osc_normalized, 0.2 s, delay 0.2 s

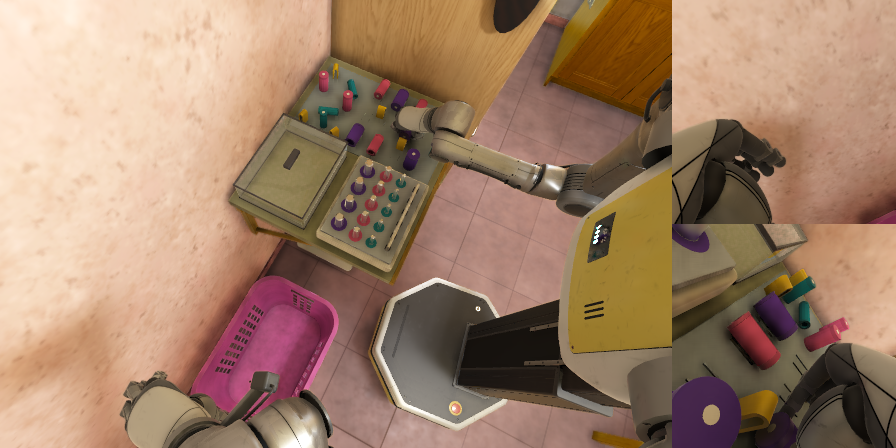R 434 -463 33, -4 -34 -94, 99 -11 0, 18, tips 15 27 134, 16 75 135, 7 47 79, -11 44 70. L 579 345 380, 0 0 -100, -100 0 0, 104, tips 9 10 133, 25 -112 135, 6 -113 135, -11 -113 131. Base. Camera 426 245 950, 10 -36 -93, -93 -35 3

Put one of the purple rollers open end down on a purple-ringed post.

[0.010, 0.031, 0.159, 0.161, 0.014, 0.019, 0.95, 0.000, 0.000, 0.000, 0.000, 0.000, 0.000, 0.000, 0.000, -0.018, 0.000, 0.000, -0.013, 0.000, 0.000, 0.000, 0.000, 0.000, 0.000, -1.00, 0.000, 0.000, 0.000, 0.000, 0.000, 0.000, 0.000, 0.000, 0.000, 0.000, 0.000, 0.000, 0.000, 0.000, 0.000]
